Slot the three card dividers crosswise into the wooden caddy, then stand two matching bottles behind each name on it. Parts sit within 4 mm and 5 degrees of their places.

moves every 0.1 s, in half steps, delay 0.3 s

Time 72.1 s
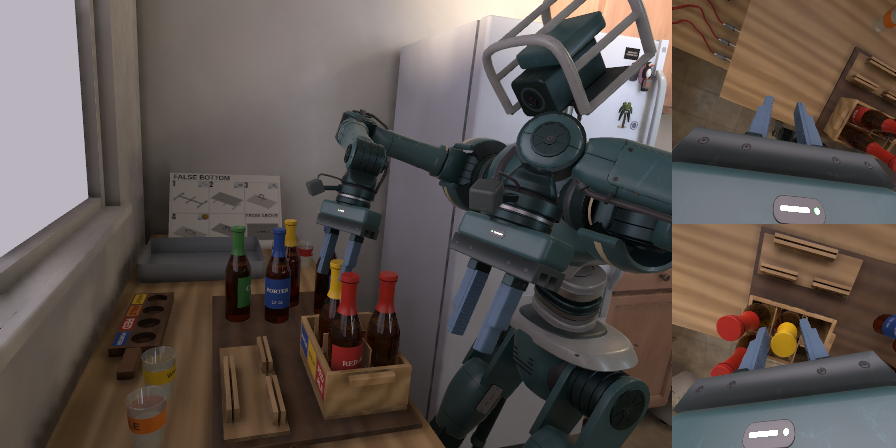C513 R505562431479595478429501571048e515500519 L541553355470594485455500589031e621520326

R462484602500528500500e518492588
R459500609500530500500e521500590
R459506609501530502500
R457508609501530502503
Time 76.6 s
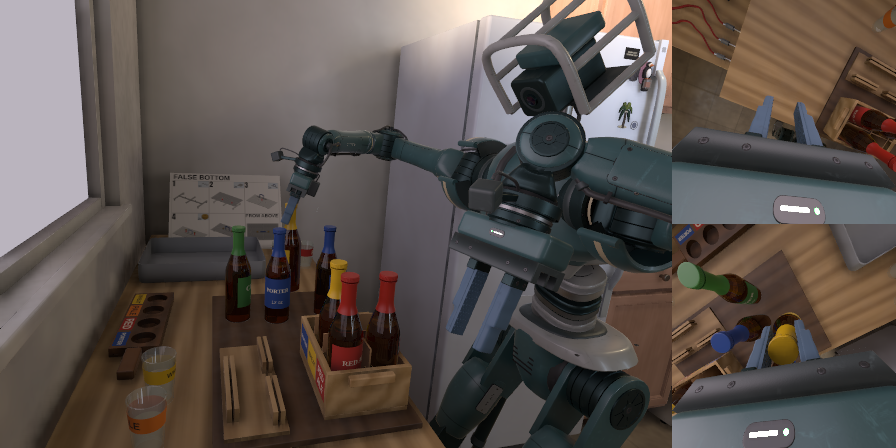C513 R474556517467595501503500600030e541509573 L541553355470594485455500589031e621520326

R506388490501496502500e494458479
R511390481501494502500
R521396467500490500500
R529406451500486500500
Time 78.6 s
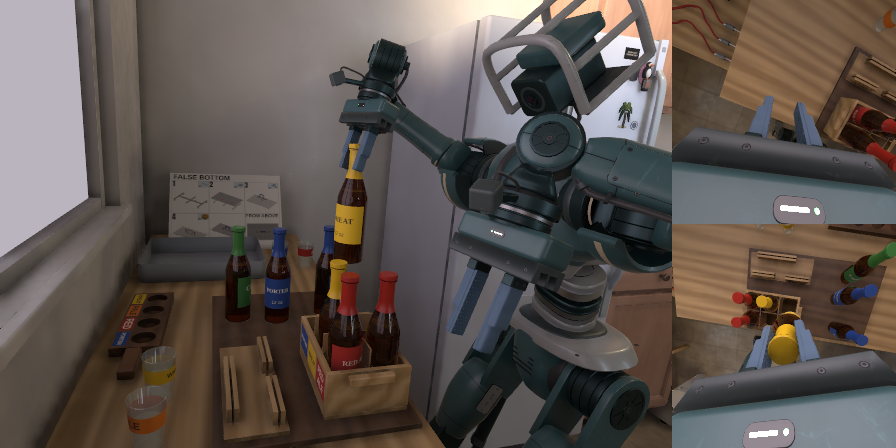C513 R513522450475594479435500576030e526483534 L541553355470594485455500589031e621520326

R518572473500492500500e482522473
R508552489500496500500e489516488
R502526499
hold
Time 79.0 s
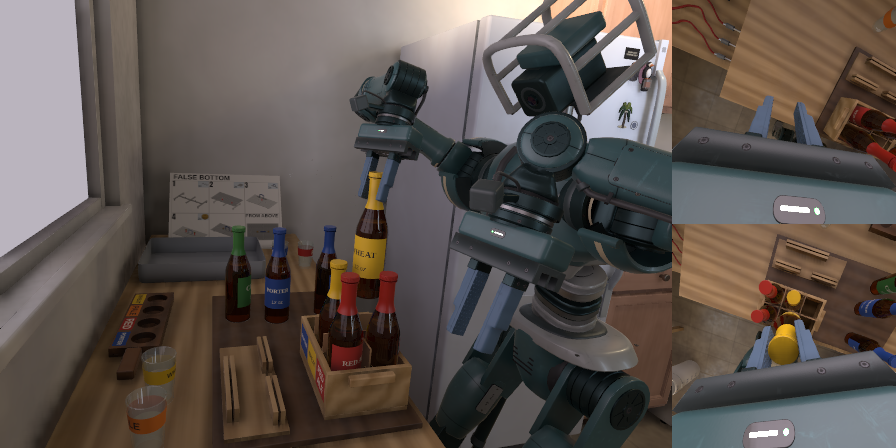C513 R521535436478594475425500566030e522486525 L541553355470594485455500589031e621520326

hold
hold
hold
hold
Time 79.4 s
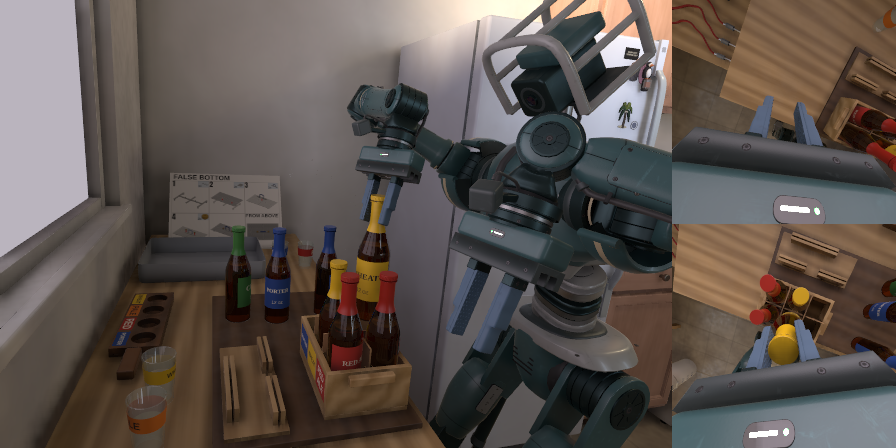C513 R521541436478594475424500565030e521487524 L541553355470594485455500589031e621520326

hold
R502510499501500497500
R501524497
R502538499
R500542500502500499500
R501548502
R500552500
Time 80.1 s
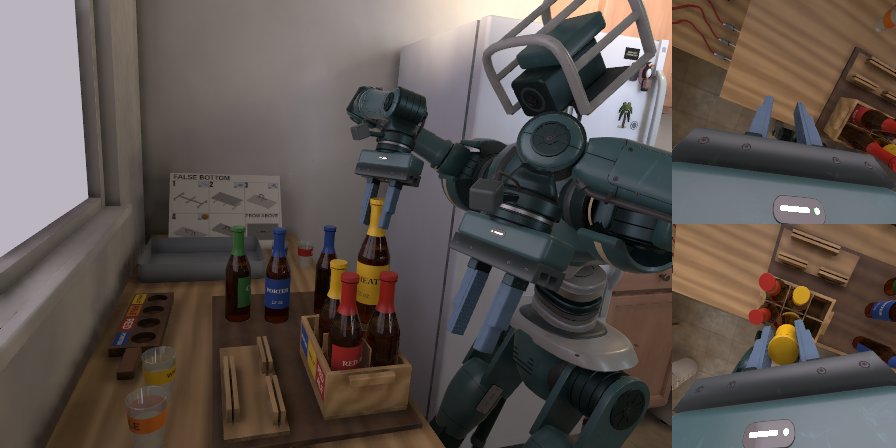C513 R521544435479595475424501565030e520489524 L541553355470594485455500589031e621520326

R503560501
R501566502
R501562502
R500550500e493518490
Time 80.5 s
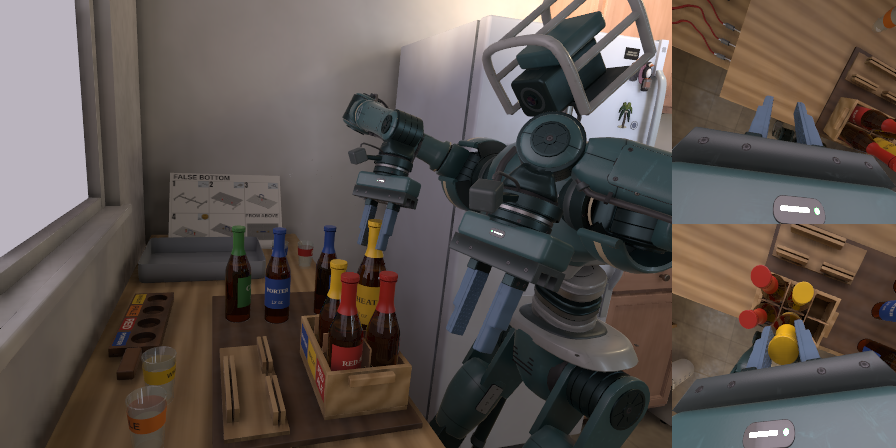C513 R521557435479595476424500565030e518494522 L541553355470594485455500589031e621520326

R502536499e495512494
R503522501e497508495
R501508502e499504498
hold
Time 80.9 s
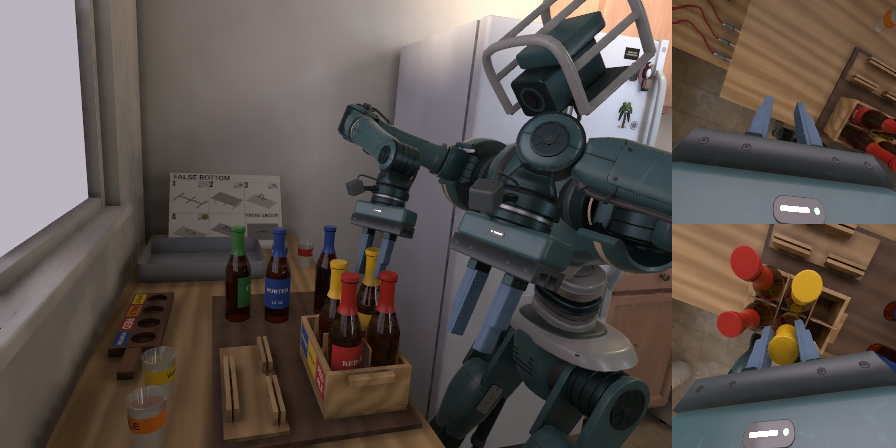C513 R521568435480595475424501565030e516499520 L541553355470594485455500589031e621520326

hold
hold
R500500500500500500511
hold
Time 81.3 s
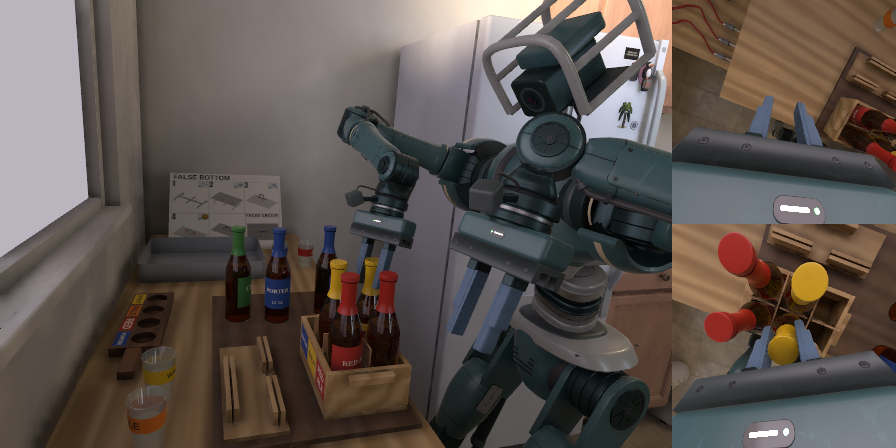C513 R521570435480595476424500565030e516500520 L541553355470594485455500589031e621520326

hold
hold
R501490502
R501468502
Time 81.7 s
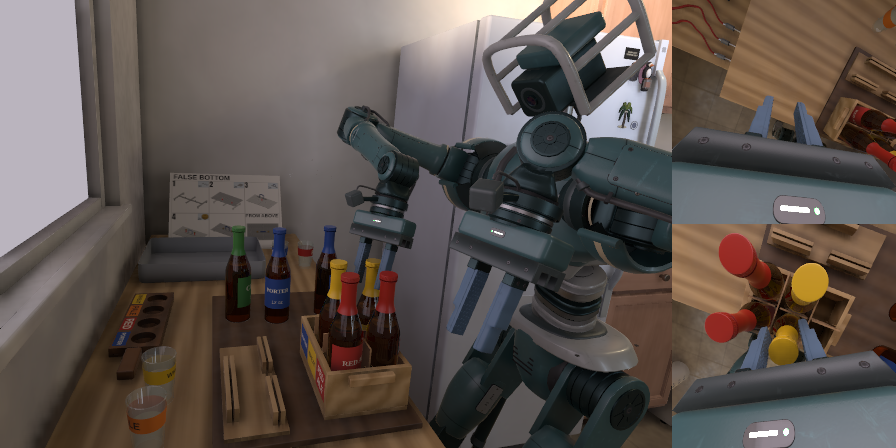C513 R521570435480595476424500565041e516500520 L541553355470594485455500589031e621520326

R500438500500500500507
R498410501
R483410520500508500509
R457438549500518500500e518476554
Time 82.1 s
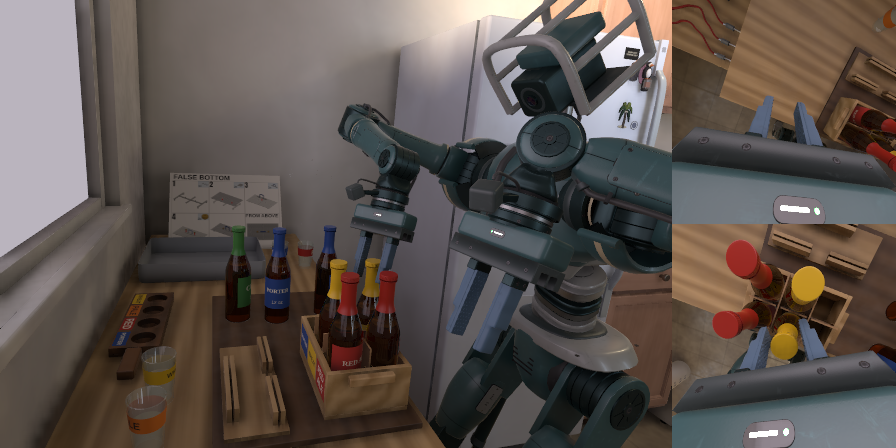C513 R521564436480595476424500565042e517497521 L541553355470594485455500589031e621520326

R434470572500524500500e517494572
R423494582500528500500e515510578
R421506587501530502500e516518575
R422508585501530502500e517518568
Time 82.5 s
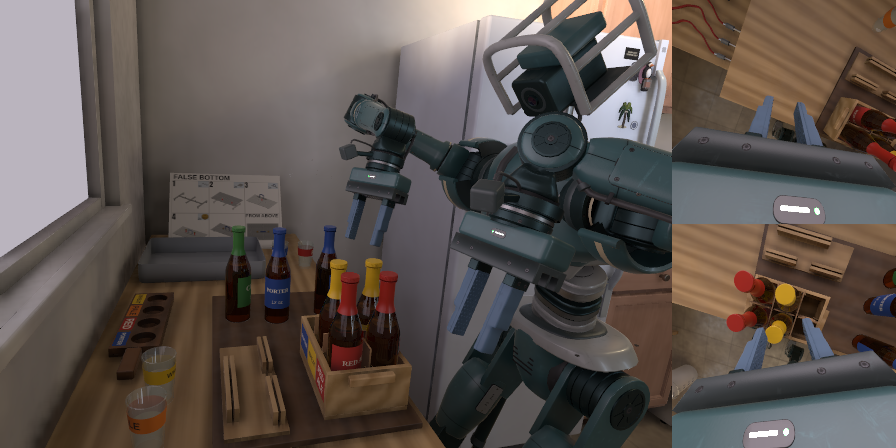C513 R514550444477595478431501573051e520492531 L541553355469594485455500589031e621520326

R423506587501530502503
R421508587500530500500
R421508587500530500500
R421508587501530502500
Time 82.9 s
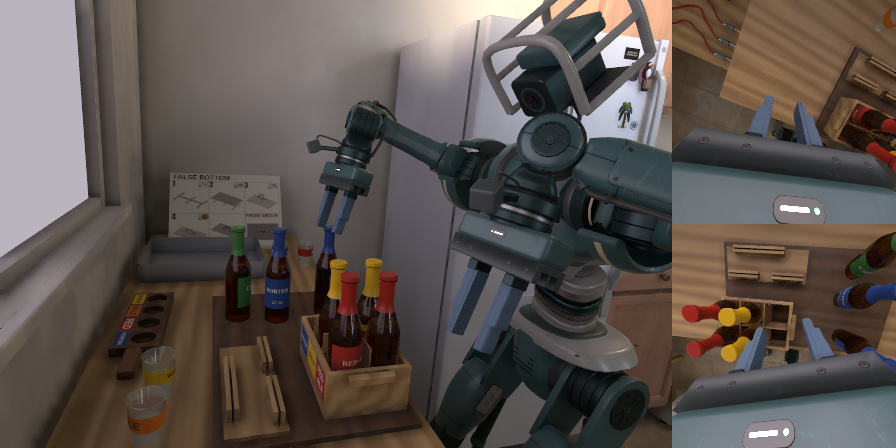C513 R497551462472595483449500586053e524496546 L541553355469594485455499589031e621520326

R422506585501530502500
R426506583501528502500e515512530
R434506574501526502500e515506524
R450504557499520503500
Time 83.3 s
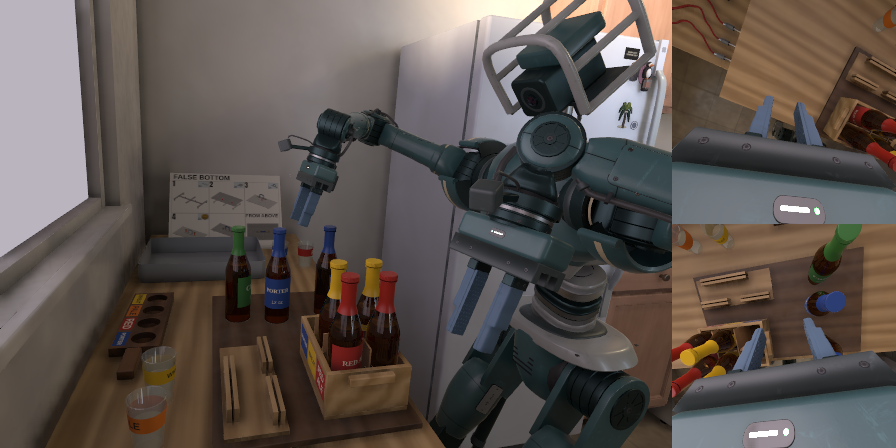C513 R481553481469595490468500595054e528501556 L541553355470594485455500589031e621520326

R470502533500512500500
R485502514
hold
hold
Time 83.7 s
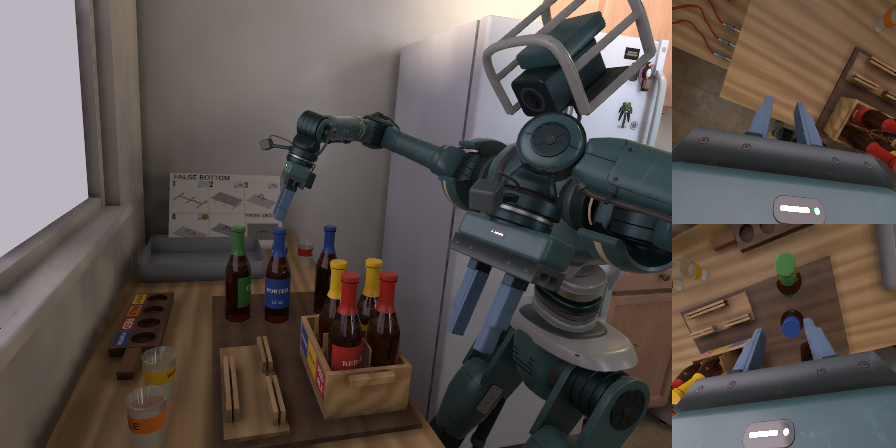C513 R470554494468594494483500599054e530503560 L541553355470594485455500589031e621520326

hold
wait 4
R499520498
R499542498500500500493
R498564501
